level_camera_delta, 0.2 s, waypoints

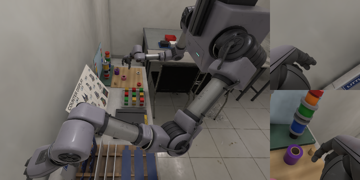R -33 699 1085, -6 100 -5, -64 0 77, 43, tips 15 6 124, 24 85 126, 5 44 74, -11 40 66, -27 37 59. L -218 486 158, 0 100 2, 100 0 2, 96, tips 15 12 123, 26 -105 124, 5 -106 125, -16 -106 122, -40 -102 103. Base. Camera 1633, 5 68 74, 100 -7 0

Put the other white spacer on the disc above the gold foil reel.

R549525518499500500501t500500500i500500500m500500499r500500500l500500500 L500500500500500500500 B500500500
